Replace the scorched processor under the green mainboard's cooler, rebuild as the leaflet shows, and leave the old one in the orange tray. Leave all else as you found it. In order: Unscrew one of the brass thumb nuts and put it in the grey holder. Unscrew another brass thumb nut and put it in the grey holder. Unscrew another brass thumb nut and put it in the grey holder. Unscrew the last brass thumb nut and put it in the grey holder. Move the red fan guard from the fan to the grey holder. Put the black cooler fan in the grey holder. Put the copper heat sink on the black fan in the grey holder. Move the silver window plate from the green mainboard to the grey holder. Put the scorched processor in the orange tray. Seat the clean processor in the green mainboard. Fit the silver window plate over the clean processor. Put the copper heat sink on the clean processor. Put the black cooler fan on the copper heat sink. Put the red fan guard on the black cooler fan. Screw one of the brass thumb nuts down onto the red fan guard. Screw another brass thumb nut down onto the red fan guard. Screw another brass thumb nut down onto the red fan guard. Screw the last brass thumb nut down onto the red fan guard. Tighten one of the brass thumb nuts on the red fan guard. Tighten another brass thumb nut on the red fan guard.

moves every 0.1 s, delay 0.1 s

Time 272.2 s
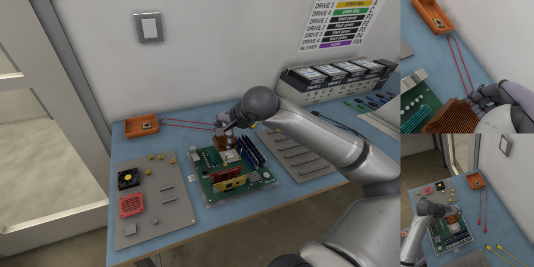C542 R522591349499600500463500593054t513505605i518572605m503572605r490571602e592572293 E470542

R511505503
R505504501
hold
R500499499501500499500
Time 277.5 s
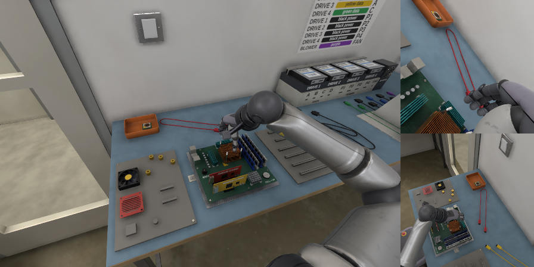C542 R524594350499600500464500593068t512498604i517579605m504579605r489580602e593577291 E470542

R452501487500500502500
R443501484499500502500
R439501483499500502500
R437501483499500502500e462454525
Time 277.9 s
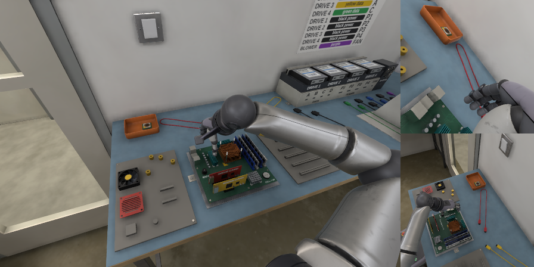C542 R507594346498600500464500593068t512499604i517579605m504579605r489580602e588565297 E470542

R437501483500500503500
R437501483
R437501482500500503500
R437501482
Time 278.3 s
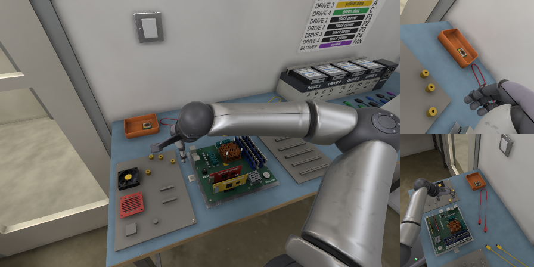C542 R485595340496600499464499593068t512499604i517579605m504579605r489580602e573548306 E470542

R437501482499499503500
R437501483
R439502483500500503500
R445508484500500502500e446495506
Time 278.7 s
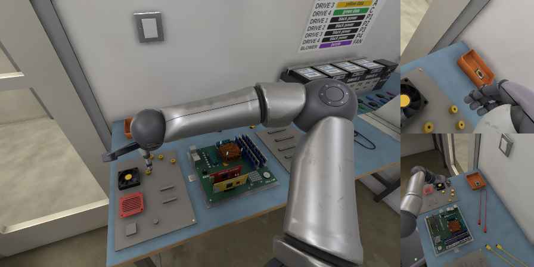C542 R462595334493600498464499593068t512499604i517579605m504579605r489580602e552538311 E470542

R454515486500500502500
R471521491
R485522496
R496516498
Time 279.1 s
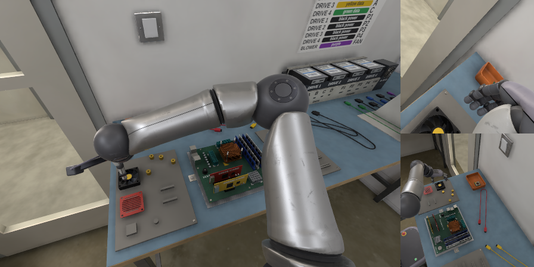C542 R448601330492600498464499593068t512499604i517579605m504579605r489580602e535537313 E470542

hold
hold
hold
R501506498t500498500i500503500m500502500r500502500
R501512497
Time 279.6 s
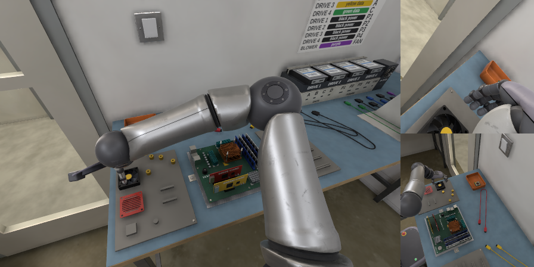C542 R447604330491600498464499593068t512499604i517579605m504579605r489580602e533539314 E470542

R501517497t500499500m500502500
R500518497
R500517498
R500515499
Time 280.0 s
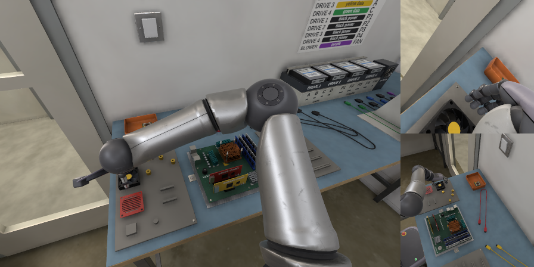C542 R448609329491600498464499593072t512497604i517582605m504581605r489582602e532540315 E470542

R500510499
hold
hold
hold
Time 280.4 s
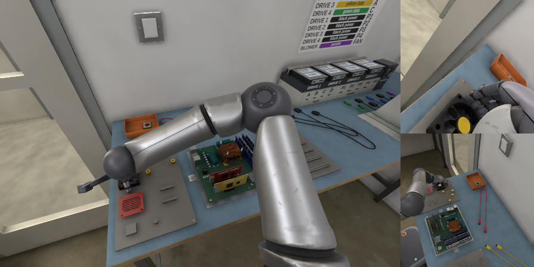C542 R448613329491600498464499593072t512497604i517582605m504582605r489582602e531542315 E470542

Rt500504500i500496500m500496500r500495500
Rt500505500i500495500m500495500
Rt500505500i500495500m500495500r500494500
Rt500505500i500495500m500495500r500494500
Rt500505500i500495500m500495500r500495500
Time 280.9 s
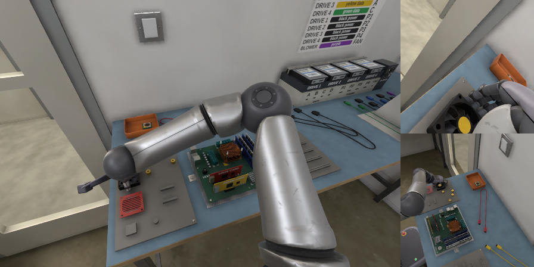C542 R448613329491600498464499593063t513502605i517577605m504577605r489576602e531542315 E470542

Rt500505500i500495500m500495500r500495500
Rt500499500i501500500m500495500r500498500
Rt500505500i500497500m500499500r500499500
Rt500515500i500493500m500498500r500499500
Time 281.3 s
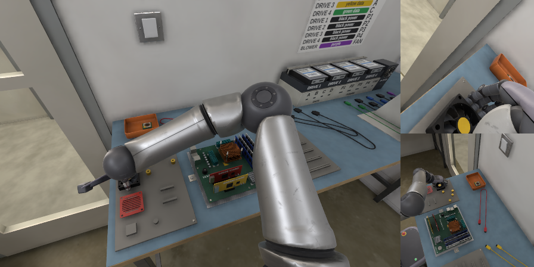C542 R448613329491600498464499593058t513502604i518574605m504572605r489572602e531542315 E470542

Rt501524498i500488500m500496499r500498500
Rt501524498m500495499r500497500
Rt501523497i500487499m500493499
Ri500486499
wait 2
R500495499
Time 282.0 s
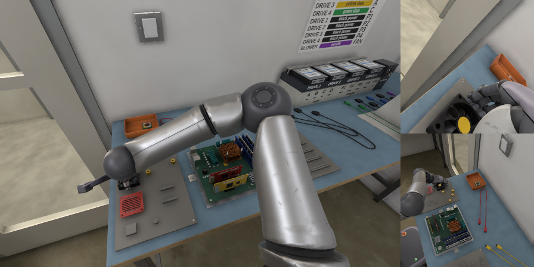C542 R448613329491600498464499593055t513505604i518573605m503573605r489572602e531542315 E470542

R500488499
R500476499
R501465500
R511456502
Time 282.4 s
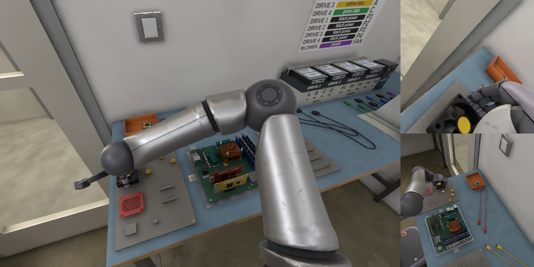C542 R448608329491600498464499593055t513505604i518573605m503573605r489572602e532540315 E470542

R523454506
R541466510e550499495
R553482514
R561494516
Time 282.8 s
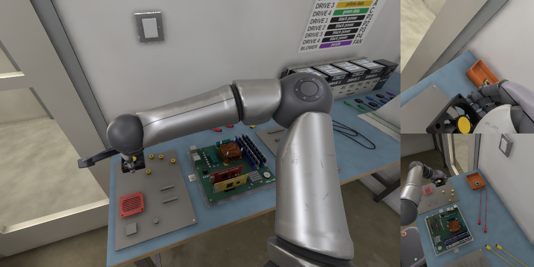C542 R458594332491600498464498593055t513506604i518573605m503573605r489572602e542536312 E470542

R563499517t499523497r501496500
R563499516
R563499516
R563499516
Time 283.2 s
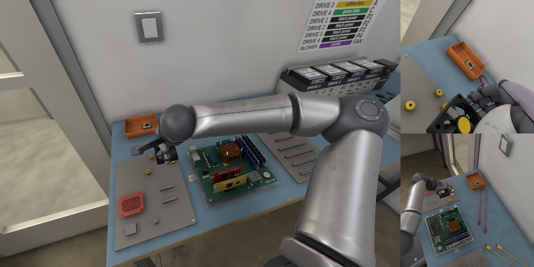C542 R480594338491600498464498593055t512505604i518573605m503573605r490572602e565544309 E470542

R563499517
R562499517
R562500517
R561500516
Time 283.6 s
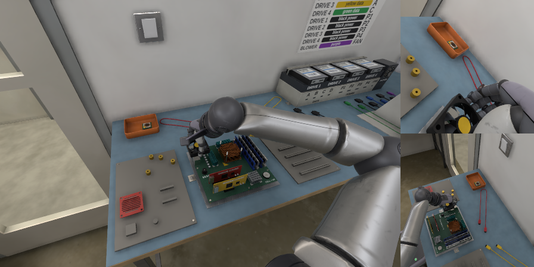C542 R503593344490600498464498593055t512505604i518573605m503573605r490572602e585559300 E470542

R558500516
R547499513t501523497i499487499
R535500510
R522502506
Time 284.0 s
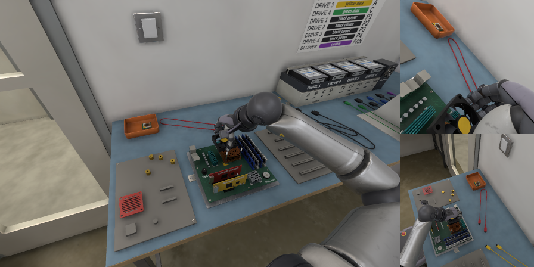C542 R522594349490600498463498593055t512505604i518573605m503573605r490572602e593577291 E470542

R512506503
R505505502
hold
hold
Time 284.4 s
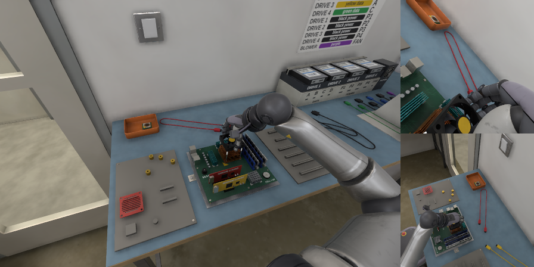C542 R527595351491600498464499593055t512505604i517573605m503573605r490572602e595582289 E470542

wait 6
R499500499
R499502499501499501500
R499505499
R500506500
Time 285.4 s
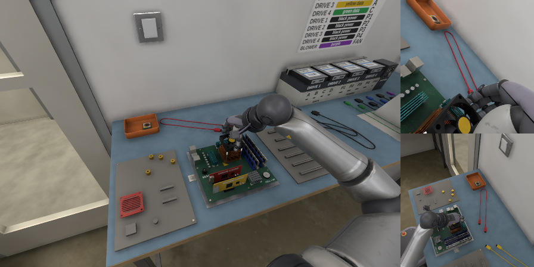C542 R527596351491600498463498593055t512505604i517573605m503573605r490572602e595583288 E470542

R499506500
R499506500t502523497r499497500
R499506499
R499506499
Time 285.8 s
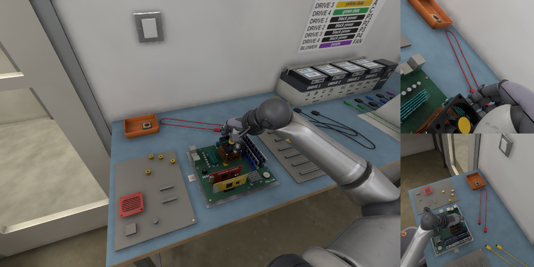C542 R527598351490600499463497593055t513506604i517573605m503573605r489572602e595584288 E470542

R499506499
R499505500
R499505500
R499505500
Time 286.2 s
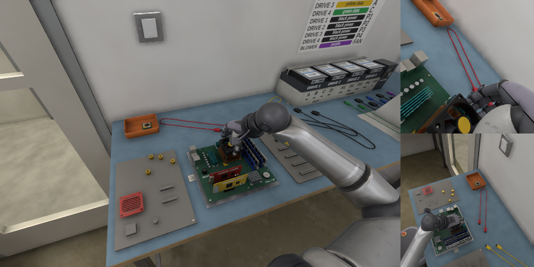C542 R527601351490600499463498593054t513506604i517573605m503573605r489572602e595585287 E470542

R499506499
R500506499t500523497
R500505499
hold
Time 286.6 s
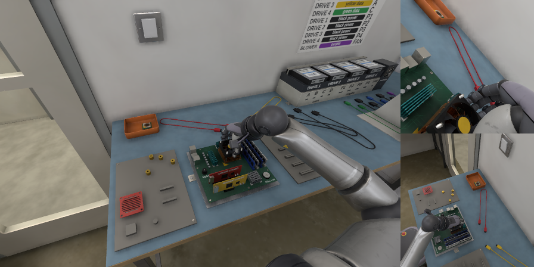C542 R527603351490600499463498593054t513506604i517573605m503573605r489572602e595586286 E470542

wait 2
Rt499511500i500493500m500496500r500498500
R499500500t501500500i500499500m500499500r500499500
Rt500499500i500501500m500502500r500502500
Rt500498500i500503500m500503500r500503500
R499500500500499500500t500497500i500504500m500504500r500505500
R499498500t500494500i500506500m500506500r500507500
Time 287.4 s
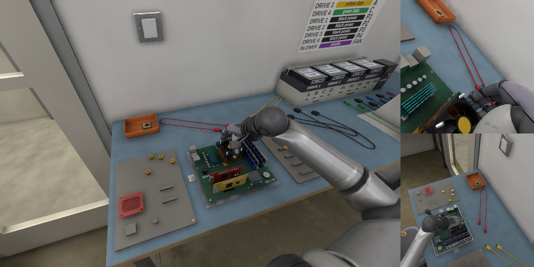C542 R527603351490600499463498593060t513503604i517576605m503575605r489574602e595586286 E470542

R499490500t500495500i500504500
R499481499501501500500t499498500r501503500
R499476499
R498476499
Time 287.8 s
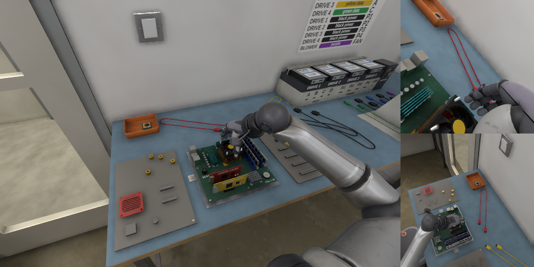C542 R527599351490600499463497593070t513498604i517580605m503580605r489580602e595585287 E470542

R495482497
R490489494
R481495489500500499500
R472499484500501498500
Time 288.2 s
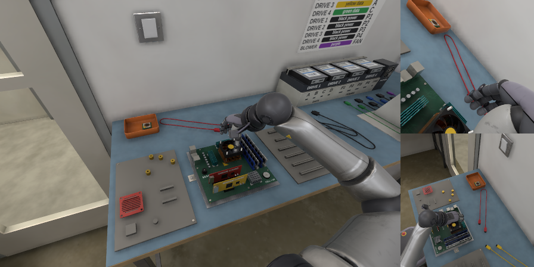C542 R525594350490600499463497593069t513498604i517580605m503580605r490580602e595582289 E470542

R461500477
R452501472500501498500
R447501468500501498500
R445501467
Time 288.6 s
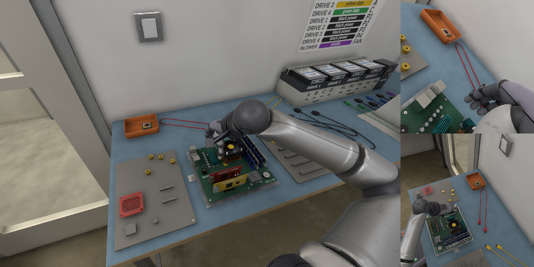C542 R511594342493600500464498593069t513498604i517580605m503580605r490580602e592573294 E470542

R444501467500501499500
R445501467500501498500e456446524
R445501467500501498500
R444501466
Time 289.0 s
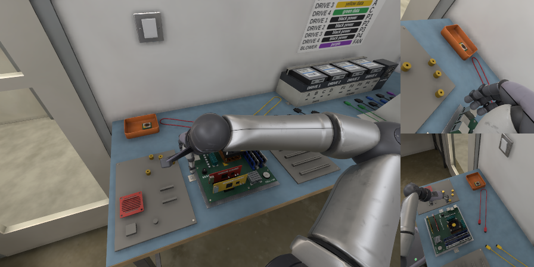C542 R492594330496600500466498594069t513498604i517580605m503580605r490580602e580553302 E470542

R444501467500501499500
R444501467500501499500
R445501467500501498500
R446503467500501498500
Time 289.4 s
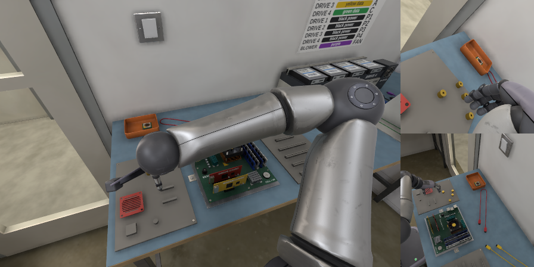C542 R472595319498600500467499594069t513498604i517580605m503580605r490580602e558536308 E470542

R452509470e437487500
R460516475500501499500
R475521484
R488522493
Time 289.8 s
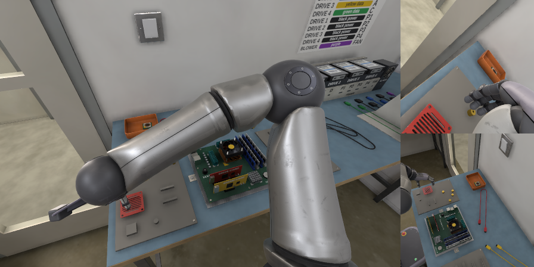C542 R456599309500600500468500595069t513498604i517580605m503580605r490580602e535530308 E470542

R497515498
hold
hold
R500500499
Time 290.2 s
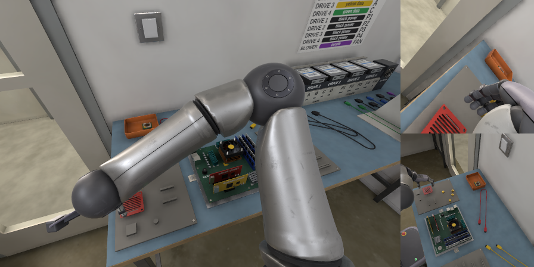C542 R454604308500600500468500595069t513498604i517580605m503580605r490580602e529531308 E470542

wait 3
R500502500t500505500i500496500m500496500r500496500
R500504500500499500500t500506500i500495500m500495500r500495500
R500507499i500495500m500495500r500495500
R500507499t500505500i500495500m500495500r500495500
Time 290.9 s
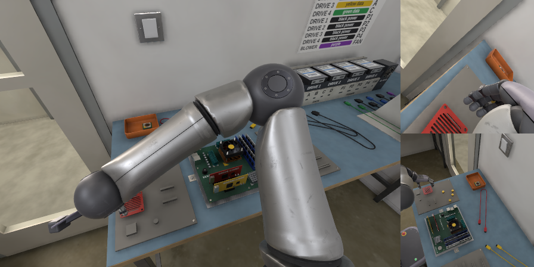C542 R455605308500600500468500595061t513503604i517576605m503576605r490576602e529532309 E470542

R500507499t500502500i500499500m500499500r500496500
R500507499t500508500i500496500m500498500
R500507499t500502500i500498500m500498500
R499508499t500508500i500495500m500497500
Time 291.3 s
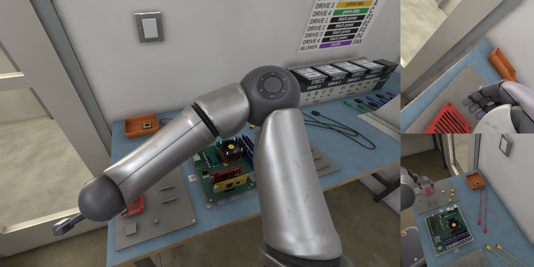C542 R455608308500600500468500595052t513508604i517572605m503573605r490572602e528532309 E470542

R499507499t500499500i501500500
R499507500m500499500
R500507500
R500507499
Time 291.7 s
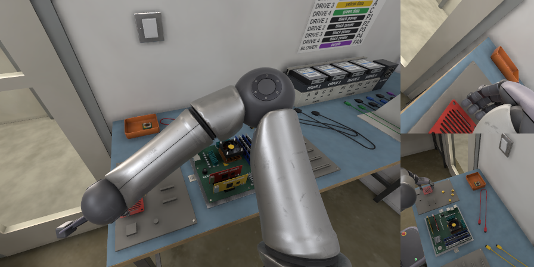C542 R455610308500600500467500595049t513509604i518571605m503571605r490572602e527533310 E470542

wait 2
Ri499500500
Rt500499500
hold
Rt500504500i500496500m500496500r500496500
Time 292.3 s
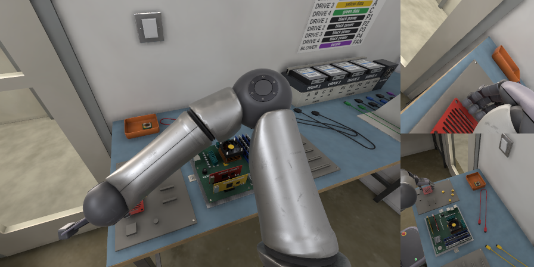C542 R454612308500600500468500595051t513508604i517571605m503571605r490572602e526534310 E470542

Rt500505500i500495500m500495500r500495500
Rt500505500i500495500r500495500
Rt500505500i500495500m500495500r500495500
Rt500499500i500495500m500495500r500495500
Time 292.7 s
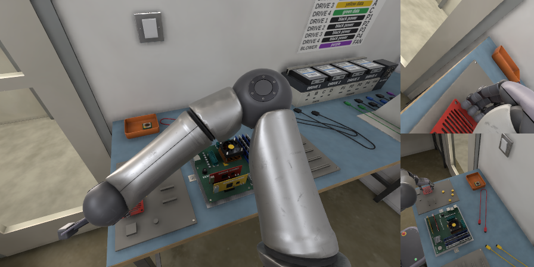C542 R454611308500600500468500595045t512510604i517567605m503569605r490567602e526534310 E470542

R500502500i500495500m500499500r500495500
Rt500505500i500498500m500499500r500498500
Rt501512499i500496499m500498499
Rt501517498i500493499m500497499
Ri500493499
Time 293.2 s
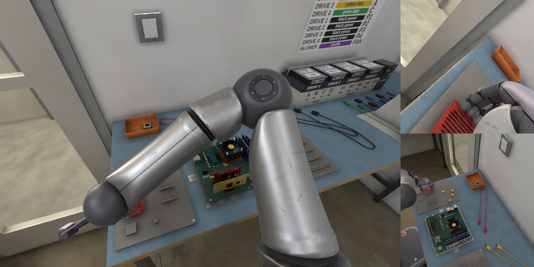C542 R454612308500600500468500595045t512509604i517566605m503568605r490562602e526534310 E470542

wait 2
R500501500
R500500500
hold
R500499500
R500497500
R499494500
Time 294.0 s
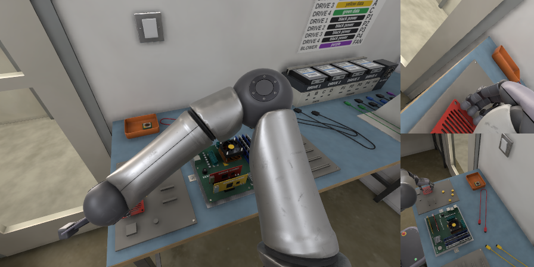C542 R455611308500600500468500595045t512510604i517566605m503568605r490562602e526534310 E470542

R499488499
R500480499
R502468500
R506460503
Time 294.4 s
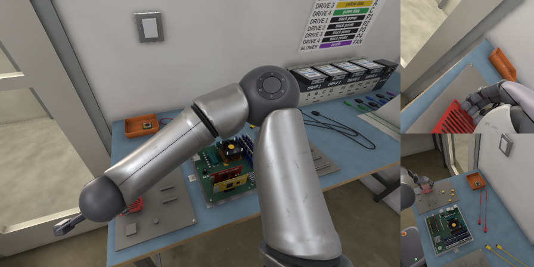C542 R455607308500600500468500595045t512510604i517566605m503568605r490562602e528532309 E470542

R520462511
R535472521
R548485528e562514503
R553494531
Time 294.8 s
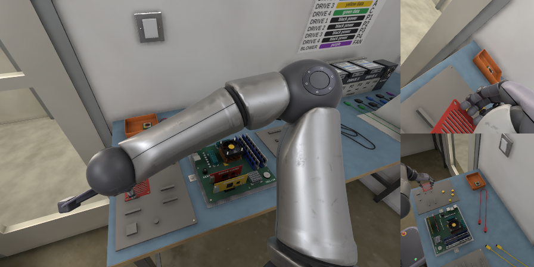C542 R463595313500600500468500595045t512510604i517566605m503568605r490562602e540530307 E470542

R554499532
R553499532
R553499531
R554499531
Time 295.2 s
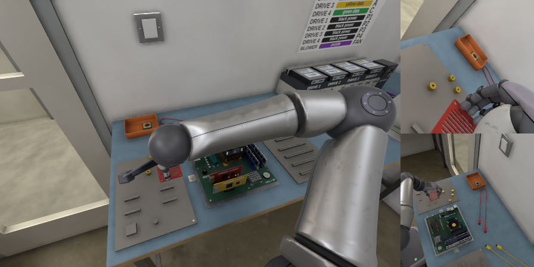C542 R482594325499600500467500595045t512510604i517566605m503568605r490562602e563539307 E470542

R554499532
R554500532
R553500532500501499500
R553500532
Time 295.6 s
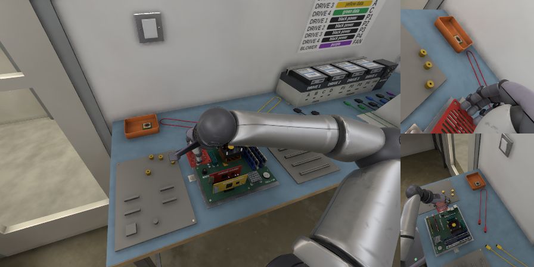C542 R502594336499600500467500595045t512510604i517566605m503568605r490562602e582555301 E470542

R550499530
R546499527
R536500521
R526500516
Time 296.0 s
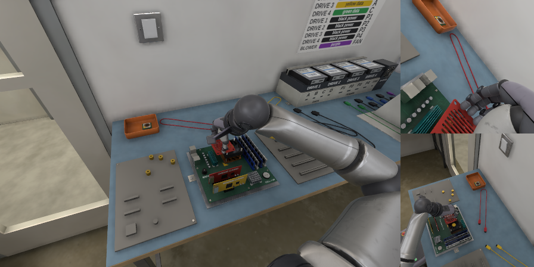C542 R519594347499600500468500595045t512510604i517566605m503568605r490562602e591572294 E470542

R516503510
R509506505
R504506502
hold
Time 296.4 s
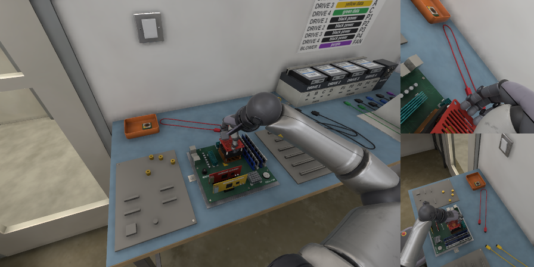C542 R526595350500600500468500595045t512510604i517566605m503568605r490562602e593577291 E470542

hold
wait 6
R499500500
R499501500501501501500
R499503501
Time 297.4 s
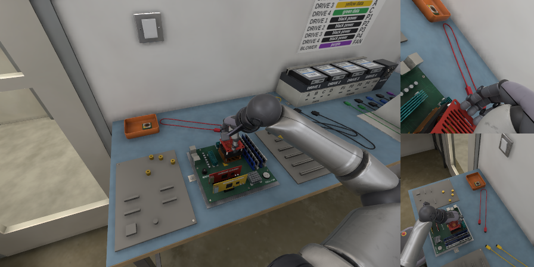C542 R526596351500600500468500595045t512510604i517566605m503568605r490562602e593578291 E470542

R499505500
R499506500
R499506499
R499506500
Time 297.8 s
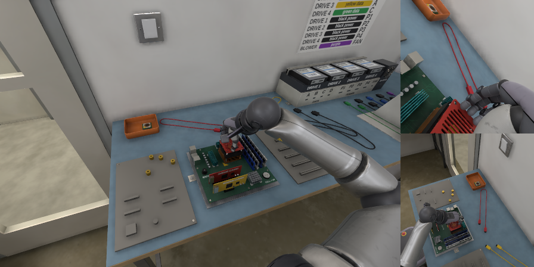C542 R526598351499600501469499595045t512510604i517566605m503568605r490562602e594579291 E470542

R499506500
R499505500
R499503499
hold
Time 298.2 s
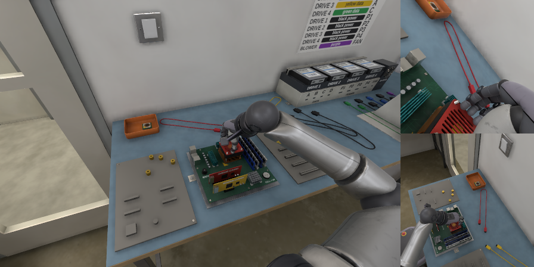C542 R526600351499600501469499595045t512510604i517566605m503568605r490562602e594580290 E470542

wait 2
R499500500t502514498i500493499m500496499r500501500
R499499500t501506500i500499500m500499500r500505500
R499496500t501498500i500505500m500504500r500510500
R499493499t501495500i500507500m500505500r500510500
R499490499t501494500i500507500
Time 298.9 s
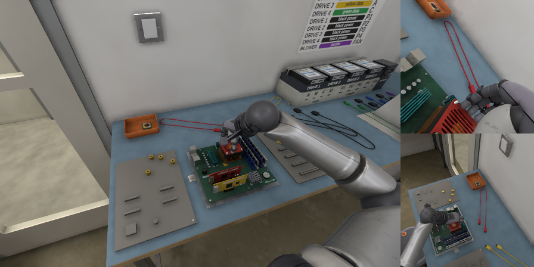C542 R526599351499600500469499595047t512510604i518569605m503571605r490569602e594580290 E470542

R499488499t500496500
R499487500i500501500
R499488500
R500491500
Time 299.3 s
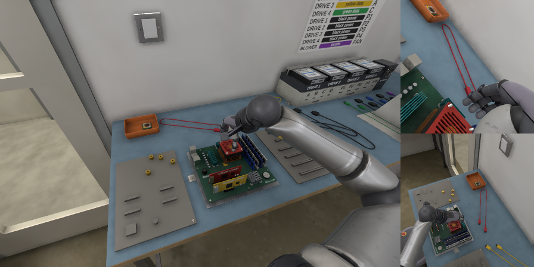C542 R525595351499600501469499595056t513505604i518574605m503574605r490574602e594578291 E470542

hold
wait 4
R498500499
hold
hold
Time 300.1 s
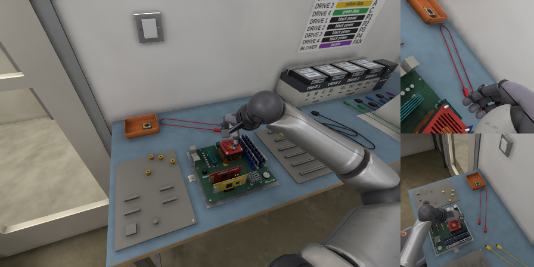C542 R526594351499600501469499595056t513505604i518574605m503574605r490574602e593577291 E470542

R499500500
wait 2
Ri500501500m500499500
Rt500496500i499505500m500490498r500495499
Rt500491500i497510500m501472484r500477491
Rt500487499i496513499m501467469r501462472
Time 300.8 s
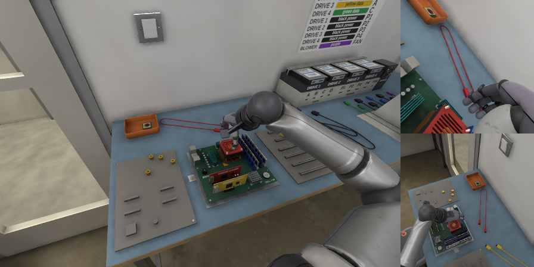C542 R525594351499600501469499595056t512504604i517575605m503571605r490572602e593577292 E470542

Rt500488499i496510498m502476465r502468459
Rm501490477r502484467
hold
Rm500499495r501499494
